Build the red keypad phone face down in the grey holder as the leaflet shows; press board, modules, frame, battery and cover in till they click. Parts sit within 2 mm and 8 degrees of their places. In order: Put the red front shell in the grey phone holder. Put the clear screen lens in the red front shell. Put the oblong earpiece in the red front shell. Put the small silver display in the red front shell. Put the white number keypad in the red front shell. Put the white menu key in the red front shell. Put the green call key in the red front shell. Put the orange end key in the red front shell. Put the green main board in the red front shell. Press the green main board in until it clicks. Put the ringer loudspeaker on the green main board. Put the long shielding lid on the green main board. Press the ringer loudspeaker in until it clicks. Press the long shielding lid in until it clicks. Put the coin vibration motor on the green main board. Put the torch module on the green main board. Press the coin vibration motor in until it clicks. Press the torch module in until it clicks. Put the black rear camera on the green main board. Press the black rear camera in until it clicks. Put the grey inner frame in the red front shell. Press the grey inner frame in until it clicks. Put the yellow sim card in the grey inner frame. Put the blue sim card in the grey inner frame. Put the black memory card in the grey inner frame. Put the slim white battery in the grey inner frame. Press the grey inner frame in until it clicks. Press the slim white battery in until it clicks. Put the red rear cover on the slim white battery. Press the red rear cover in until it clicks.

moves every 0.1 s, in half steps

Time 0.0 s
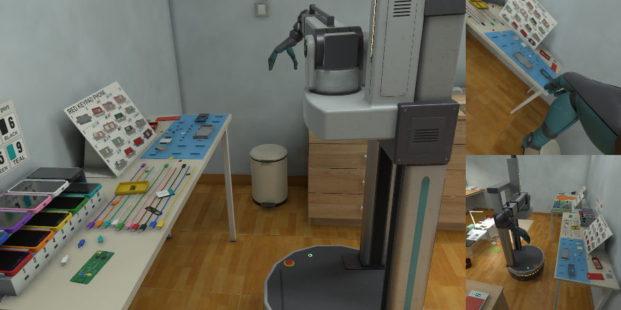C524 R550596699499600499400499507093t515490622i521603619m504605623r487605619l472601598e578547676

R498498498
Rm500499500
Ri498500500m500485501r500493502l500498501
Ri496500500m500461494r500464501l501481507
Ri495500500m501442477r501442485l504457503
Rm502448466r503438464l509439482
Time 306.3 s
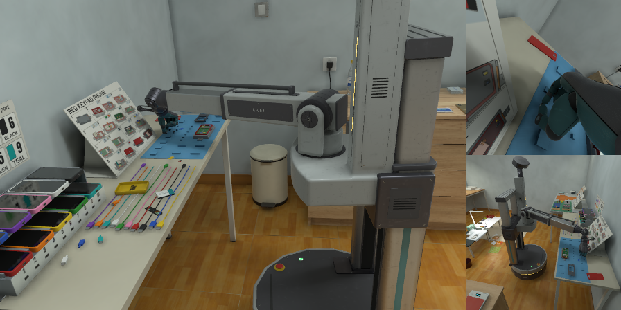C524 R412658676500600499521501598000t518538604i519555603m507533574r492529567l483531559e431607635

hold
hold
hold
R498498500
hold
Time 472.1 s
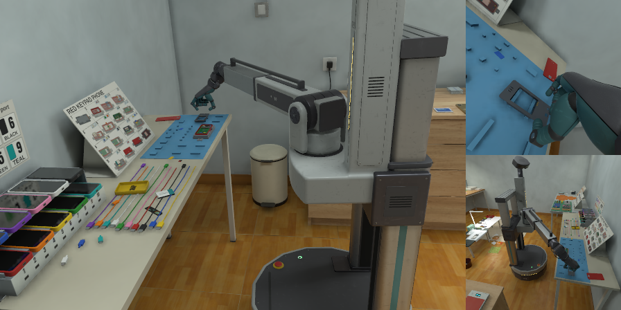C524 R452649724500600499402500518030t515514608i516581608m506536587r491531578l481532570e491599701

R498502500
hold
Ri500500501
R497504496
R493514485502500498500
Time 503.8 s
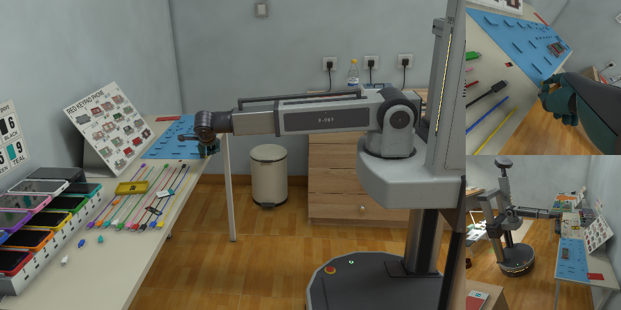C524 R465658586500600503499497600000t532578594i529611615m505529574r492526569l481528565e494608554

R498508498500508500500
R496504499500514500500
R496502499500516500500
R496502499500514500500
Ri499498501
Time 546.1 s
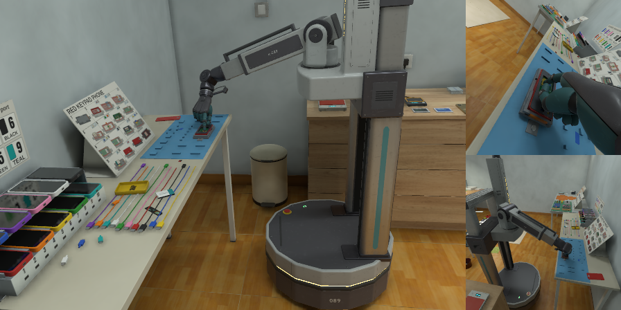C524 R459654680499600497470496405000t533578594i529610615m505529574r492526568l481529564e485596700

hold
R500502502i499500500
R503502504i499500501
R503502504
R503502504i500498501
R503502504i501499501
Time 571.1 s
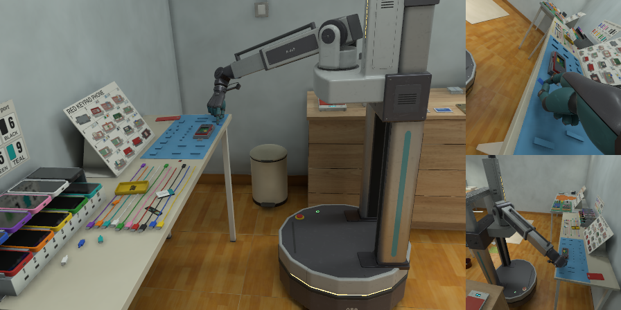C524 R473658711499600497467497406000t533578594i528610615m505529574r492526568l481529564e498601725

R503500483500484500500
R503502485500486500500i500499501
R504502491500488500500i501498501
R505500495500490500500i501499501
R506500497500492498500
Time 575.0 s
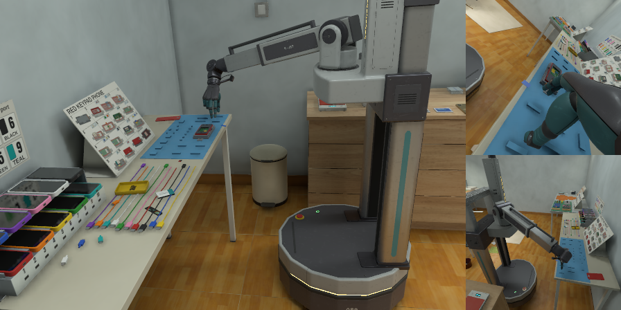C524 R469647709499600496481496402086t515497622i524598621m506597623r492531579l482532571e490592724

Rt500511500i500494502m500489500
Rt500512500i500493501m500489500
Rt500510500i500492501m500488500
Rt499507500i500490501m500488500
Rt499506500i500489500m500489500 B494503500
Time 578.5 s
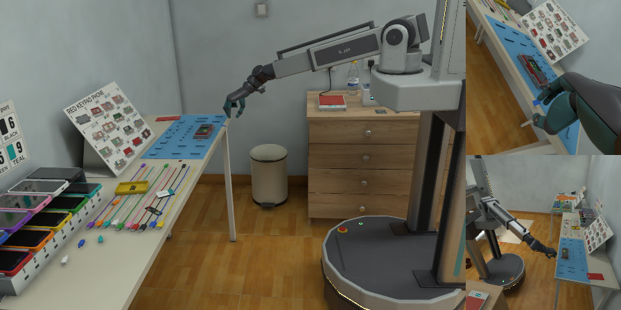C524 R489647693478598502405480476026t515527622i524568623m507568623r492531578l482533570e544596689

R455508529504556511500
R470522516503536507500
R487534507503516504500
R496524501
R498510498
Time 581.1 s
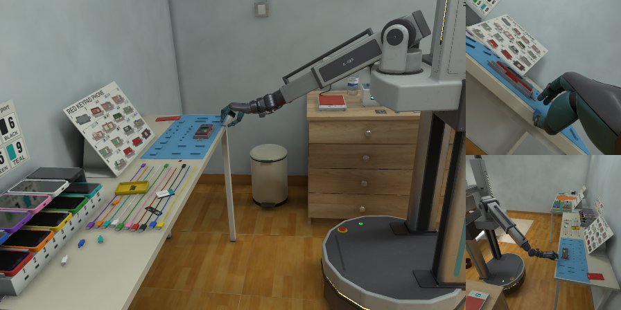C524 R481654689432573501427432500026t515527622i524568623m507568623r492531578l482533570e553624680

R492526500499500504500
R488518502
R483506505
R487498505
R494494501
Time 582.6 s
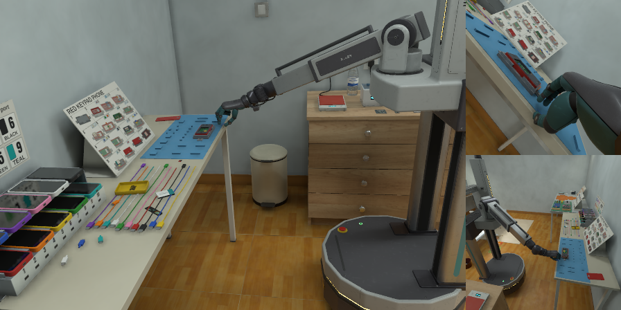C524 R477655690454589504412455486020t516530622i524564622m507565622r492530574l482531565e543612683

R492496500508492476500r500499496l501500497
R494498501508492476500t499506499i500498500m500498500r500499496
R492496501508492478500t500503499l501500499
R492496500508494478500t499498501i500502500m500500501r499502507l499501508
R494498499506496487500t500498502i500499500m500498501r499502508
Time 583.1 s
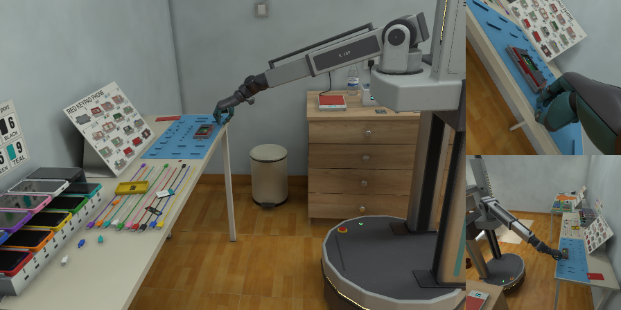C524 R476654690474596508405476477012t516535621i524562623m507563622r492529571l483531563e534603683

Rt500500501m500499500r499502506
Rt500500501i500500501r500501502
Rt500502500i500498500m500498500
Rt500505500i500495499m500495500
hold
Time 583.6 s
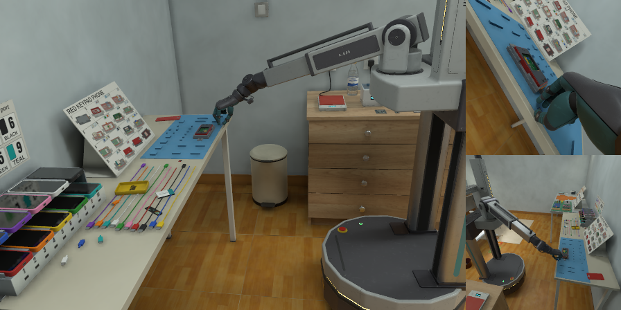C524 R476654690475596509405478476010t515535622i524561622m507560623r491532578l482532570e533603683

Rt500505500i500495499m500495500
Rt500504500i500495499m500495500
Rt500504500i500495499m500495500
Rt500501500i500499500m500499500
Rt500505498i499498499m500497499r500499498l501500499
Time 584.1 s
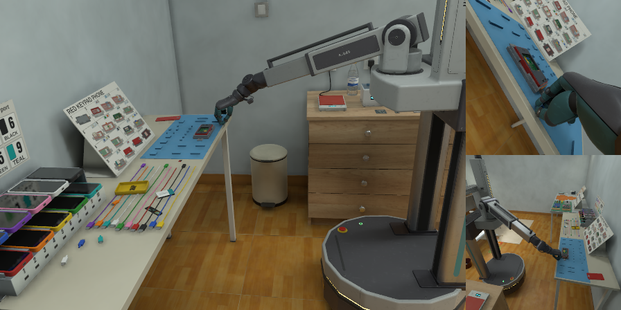C524 R476654690475596509405478476000t516541622i524553621m507553623r491532578l482532570e533603683

Rt500506497i499498499r500499496l501499497
Rt500506498i499497499m499496499l502499496
Rr500499496l501499496
R498498500r500499496l501500497
R494488503r500499496l501500497
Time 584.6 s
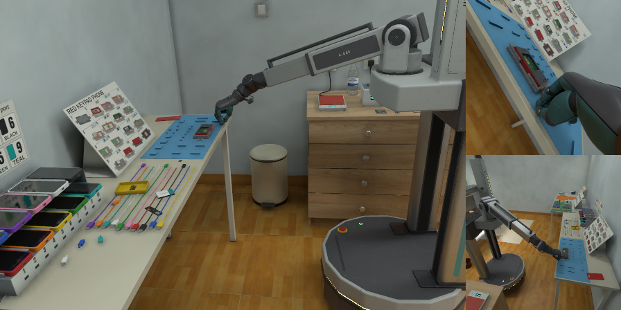C524 R476654690475596509405478476000t515543622i523553621m506552623r492530574l483531565e533603683

R491480504r500499496
R485474505r500499496l501500498
R481472506r500499496
R487482505
Rr500500497
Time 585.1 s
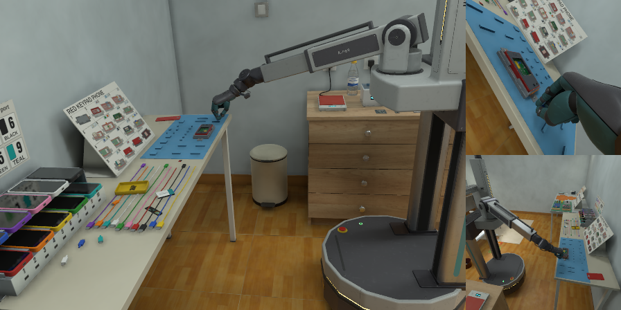C524 R472648692476597509405478476000t515543622i523553621m506552623r492529569l483531561e530598685

hold
Rm500498498
hold
B509499500
B523498500
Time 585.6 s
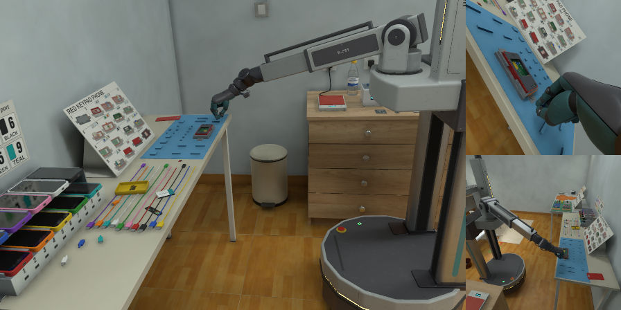C524 R470647692475596509405478476000t515543622i523553621m506552622r492529569l483531561e529598685

R492506501500500498500 B536497500
Rt500504498 B544497500
B545497500
B538497500
B526497500
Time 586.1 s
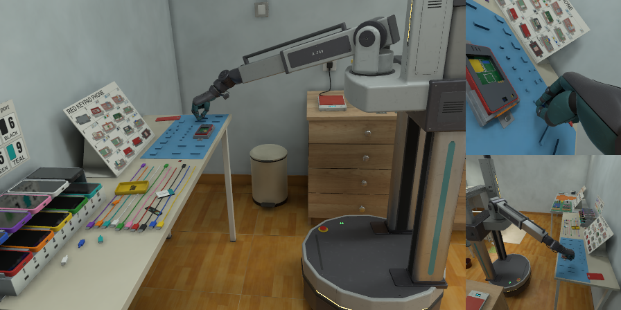C524 R448648696476597509405479476000t515543621i523553621m506552622r492529569l483531561e507598688

hold
hold
hold
hold
hold
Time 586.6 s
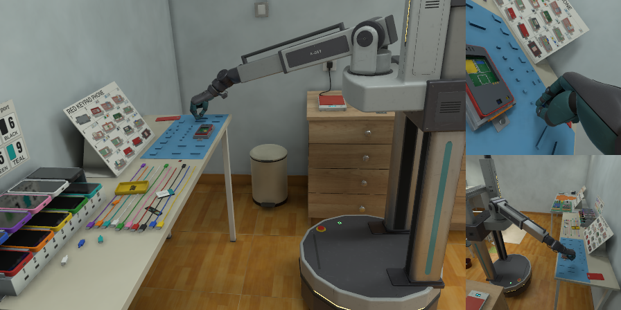C524 R447648696476597509405478476000t515543621i523553621m506552622r492529569l483531561e505598689

hold
hold
R499488496502514502500
R500480492502530502500
R501486485504544501500
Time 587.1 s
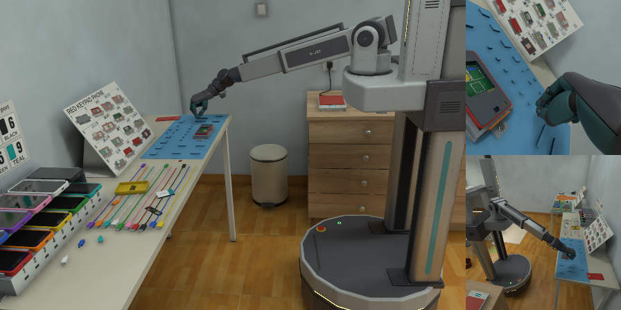C524 R447645695477596514403478491000t515543621i523553621m506552622r492529569l483531561e506596684

R501496482506554501500
R501500484509554502500t499504498
R499500484507548503500
R499500482506546501500
R500500478506548499500t500504499
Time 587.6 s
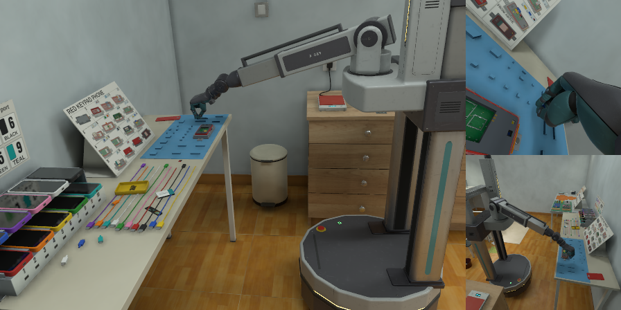C524 R448645691487595527409477535000t515543621i523553620m506552622r492529569l483531561e504596664

R499500474508550499500
R503500453508552499500
R508500427508552499500
R514500412508542499500
R517500407506532499500
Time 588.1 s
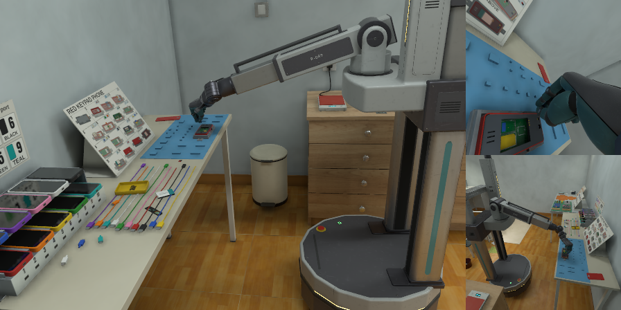C524 R451645674500593536432474569000t515543621i523553620m506552622r492529569l483531561e496597638

R514502422504524497500
R510502445501516496500
R505502471500508498500
hold
R500502500500502498500
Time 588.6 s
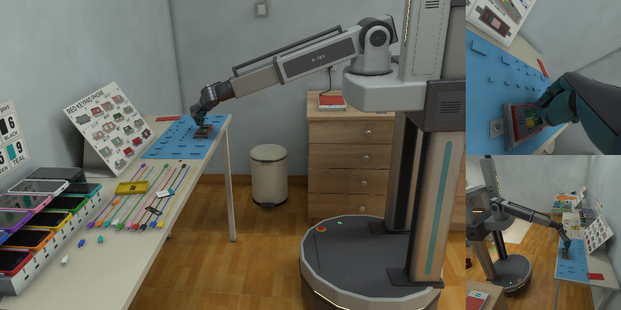C524 R453645664505593537439474575000t515543621i523553620m506552622r492529569l483531561e494597625

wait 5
R498500502t500505498
hold
hold
R496514503
R494526503
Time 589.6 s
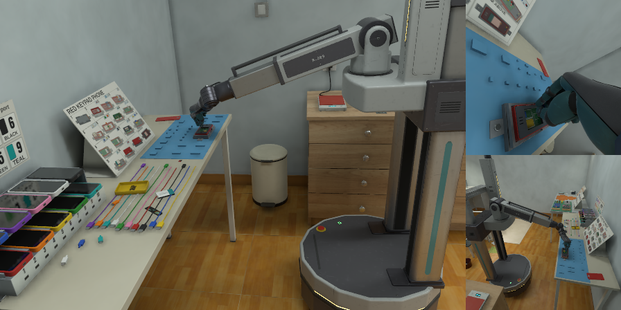C524 R453646664505593537439474575000t515543621i523553621m506552622r492529569l483531561e493598625

R494524503
R496516503500498500500
hold
Rt500503499m500498500
R500502500t500501500i500499500m500499500r500500499l500500501
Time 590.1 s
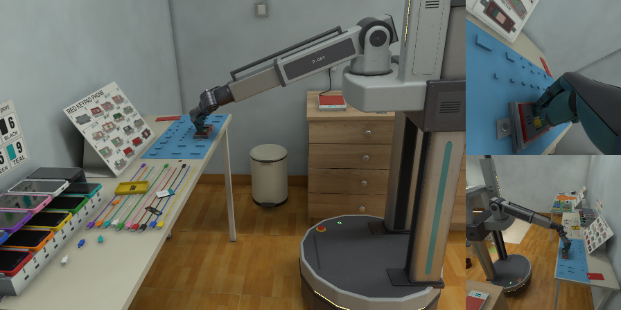C524 R452650664505593537439474575000t515543621i523553621m506553622r492529569l483531561e493601626

Rt500499500i500501500m500500499r500500501l501500500
Rm500501499r499500500l501500500
Ri500501500r500500499l501500500
Rt500499500i500501500m500502500r500500499l499500500
Rt500497500i500503501m500504500l499500500
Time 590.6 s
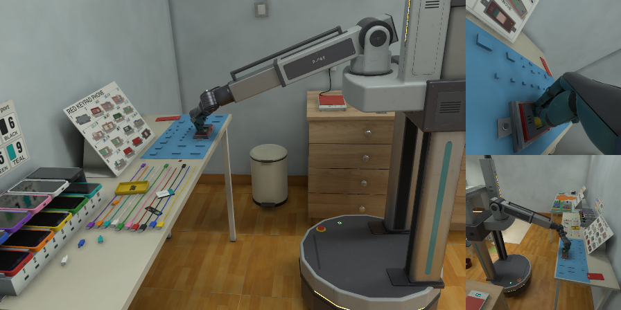C524 R452650664505593537439474575000t515542622i523554621m506554622r492529569l483530561e493602625

Rt500493500i500506501m500506500r500501502l500500502
Rm500505501r500501503l500501504
Ri500504501m500504501l500501505
Rr499501503l500501505
Rt500499500r499501503l500501504
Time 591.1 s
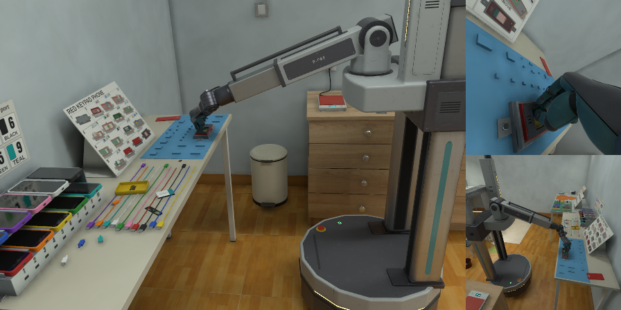C524 R452650664505593537439474575010t515535622i523560622m506561623r492530573l482531565e493602625

Rr499501503
Ri501501500r500501503l500501502
Rl500501502
Rr500500502l500501502
hold
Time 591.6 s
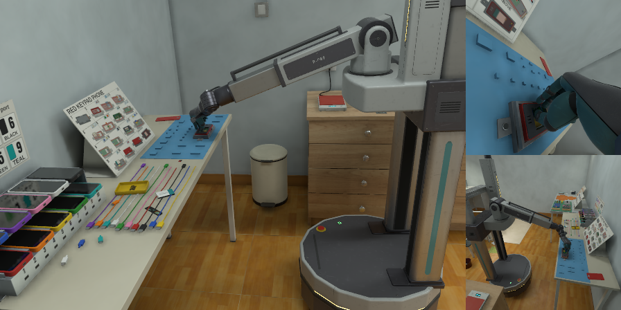C524 R452650664505593537439474575011t515535622i524561623m506561623r491532577l482532569e493602625

hold
R500498498l500500501
R499498496
R497496494
R497496494
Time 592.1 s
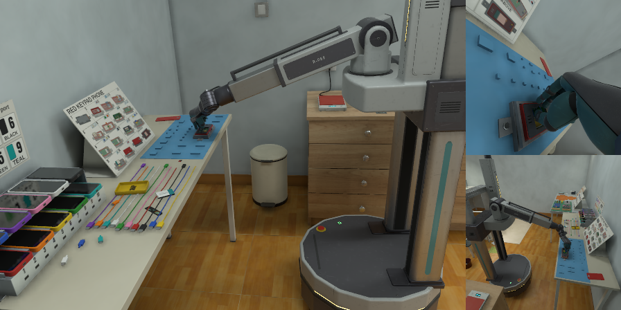C524 R452650663505593537439474575012t515535622i524561623m506561623r491531578l482533570e493601625

R499498494l501500501
R499500494
R497500494
R497500494l500500501
R499500494
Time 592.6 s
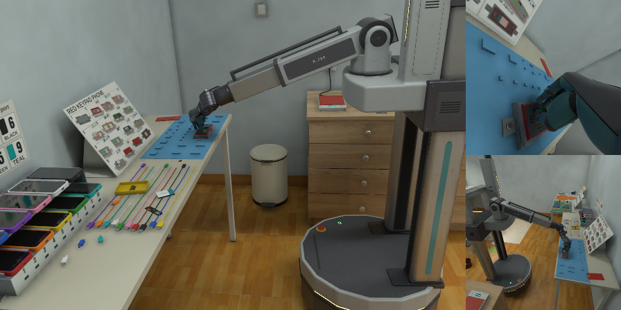C524 R452649662505593537439474575011t514535621i524561623m506561623r491531579l482532570e492601623

R499500492t501499501
R497500493t501498501
R497502494
R499502494t503496501
R499500494500502500500
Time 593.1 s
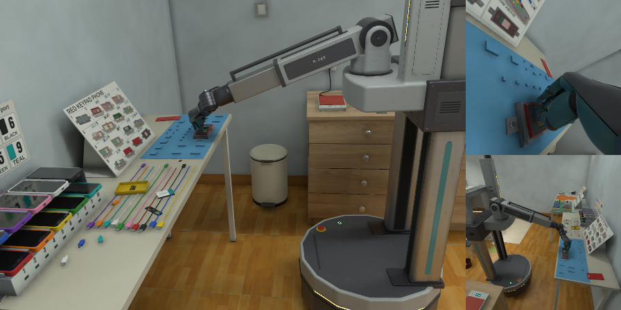C524 R452649660505593537439474575009t513537621i524561623m506561623r491531579l482532570e492601622

R502488500496506501500t504494502
R509478506494512501500
R518482517490522502500t500498501
R523492526486528503500t499501500
R528498529486532503500t498502499
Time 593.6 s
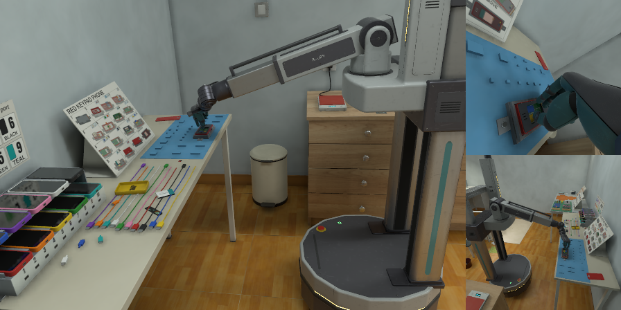C524 R455646662509595529451479585014t516532623i524561623m506561623r491531579l482532570e491596624

R528500529487532505500t499502499
R528500529487532507500
R528500529487532507500
R528500529487532507500
R528500529489530506500
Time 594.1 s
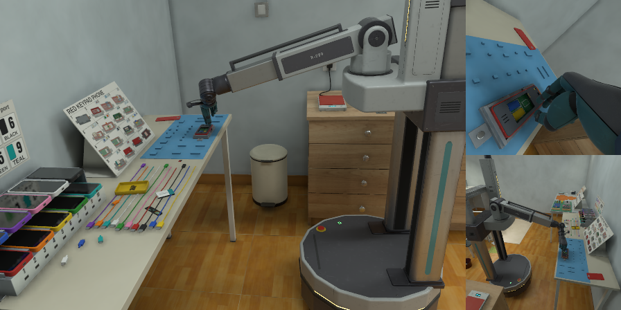C524 R463646669509599513481489597012t515534622i524561623m506561623r491531579l482532570e492592633

R528500527489530508500
R528500527489532508500
R527500525489532508500
R525500526492528510500
R520500521493522507500
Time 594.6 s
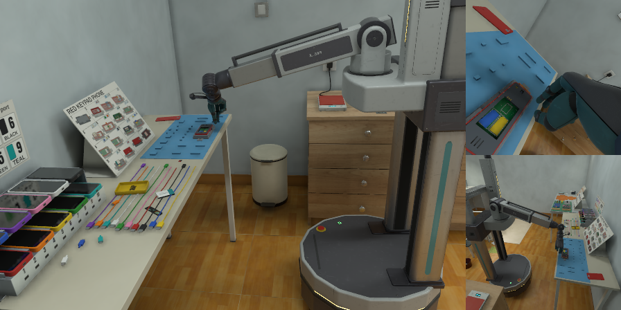C524 R471646676502600502510498599012t515534622i524561623m506561623r491531579l482532570e494590642

R513500514497516505500
R505500507498508502500
hold
hold
hold
Rt504502500i500505501m500501500
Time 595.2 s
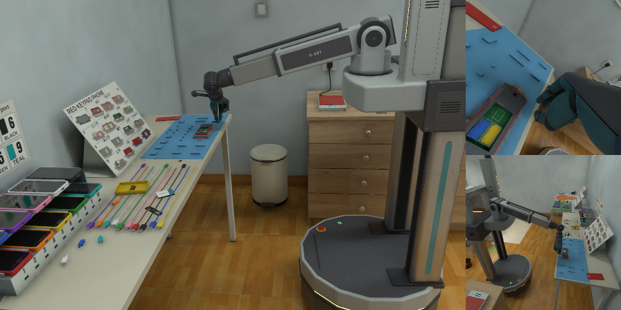C524 R473646678500600500517500598012t515534622i524561623m506561623r491531579l482532570e495589644

Rt525512498i502527501m501515504r500502504l500501502
Rt544529487i503555490m501545502r497523530l497506514
Rt545545471i503567474m499573486r493570538l488536531
Rt524553459i501553470m498570473r492597515l479573519
Rt497546462r494587487l482579496
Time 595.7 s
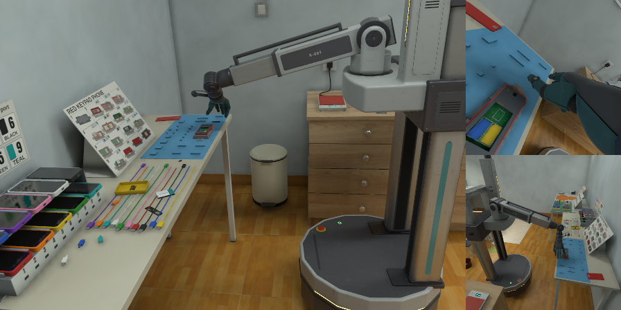C524 R473646678500600500517500599037t569584590i527634599m505638609r484610615l467582602e495589644

Rt491527477r498548476l486554481
Rt494510491i500502498m499504496
Rt497497505i501493507m499480515r501496503l498504496
Rt493488514i502488512m500428522r502455523l502482514
Rt484482518i502478518m501393491r506407507l511442518
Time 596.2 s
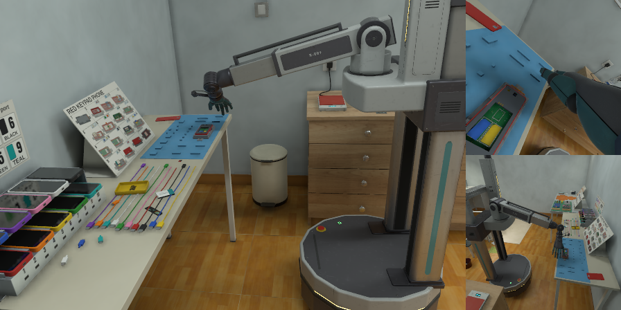C524 R473646678500600500517500599007t555595585i529631602m504604624r484615613l460609592e495589644

Rt476481514i501481514m501406460r508399470l520419494
Rt481489507m501448452r507431450l519430469
Ri500491505l515465468
Rt497498499m500497489r501495483
Rt500497500r500499497l502498491
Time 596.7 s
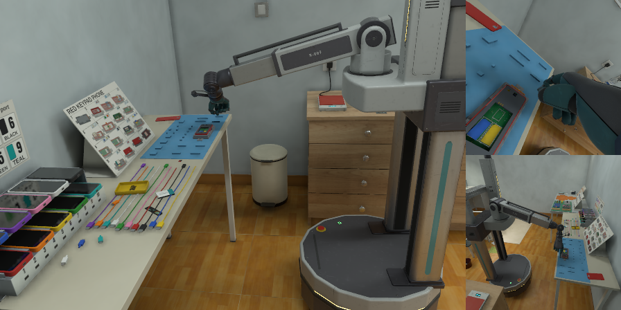C524 R473646678500600500517500599000t533581594i529611616m505529575r492526569l481530570e495589644

R491502487t500497501i500499500r500499499l501500495
R476504462502502500500t500498501i500499500l501500496
R460506440502504500500t500499500i500500499r500500499l501500498
R449506426502506500500t499500499
R445506417502506500500
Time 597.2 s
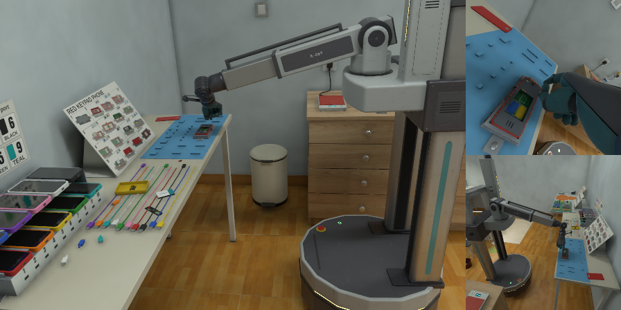C524 R464647663500600502521498598000t533578594i529610615m505529574r492526568l481529565e487591634

R445508417502506500500
R449512422502504500500i500500501l501500499
R455516433502504498500
R469520453
R486524480
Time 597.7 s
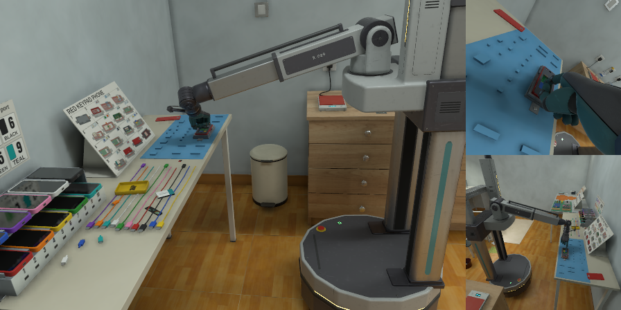C524 R453651646502600504524496597000t532579594i529611616m505529574r492526568l481529564e473595617

R500522498i500500499
R500516502i500501499
R502510502498496500500i500500499
R507504503500492500500
R511500504500490500500i500499501
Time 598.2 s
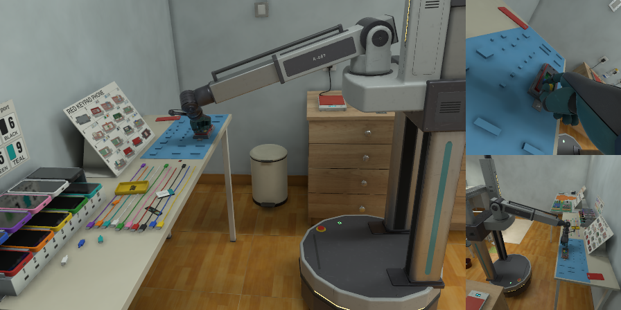C524 R454654646501600504520496598000t532579594i529611615m505529574r492526568l481529564e474598616

R511500504500488500500i500498501
R511500504500488500500i500499501
R511500502498488500500
R507500503498490500500
R503500504500496500500i499500500
